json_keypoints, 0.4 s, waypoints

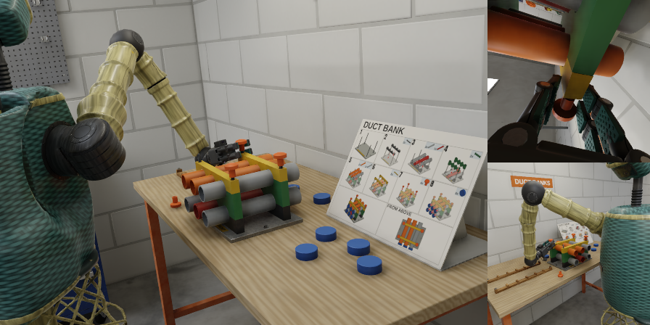R 496 -476 176, -55 -79 27, 82 -57 0, 36. Base. Camera -927 -949 526, 92 30 -25, 29 -95 -10
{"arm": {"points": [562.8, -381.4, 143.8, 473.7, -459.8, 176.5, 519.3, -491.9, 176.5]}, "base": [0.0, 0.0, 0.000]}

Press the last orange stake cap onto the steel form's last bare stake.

{"arm": {"points": [561.2, -381.7, 142.4, 465.1, -454.9, 177.2, 526.8, -497.5, 177.3]}}
